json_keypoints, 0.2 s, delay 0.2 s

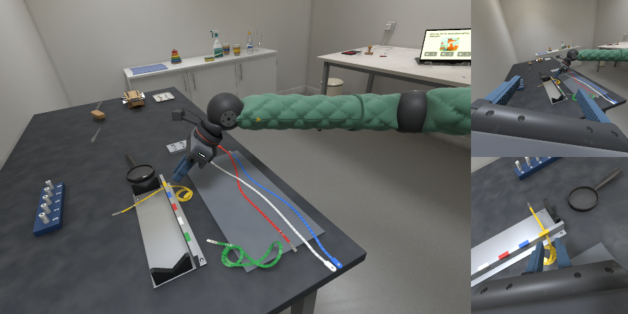R 960 -108 60, 50 46 -74, 68 -74 0, 22. L 628 266 269, 71 -70 -7, -67 -64 -37, 110. Base. Camera 516 231 426, 51 -68 -52, -83 -56 -8
{"right": {"points": [900.3, -162.8, 148.2, 945.8, -92.2, 59.9, 974.2, -123.2, 59.8]}, "left": {"points": [542.3, 350.3, 277.8, 584.0, 224.4, 245.3, 671.2, 308.1, 293.1]}, "base": [0.0, 0.0, 0.000]}

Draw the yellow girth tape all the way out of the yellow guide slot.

{"right": {"points": [905.0, -156.5, 117.3, 950.6, -86.0, 29.0, 979.1, -116.9, 29.2]}, "left": {"points": [542.3, 350.1, 277.8, 583.9, 224.3, 245.3, 671.1, 307.9, 293.2]}, "base": [0.2, 0.0, 0.000]}
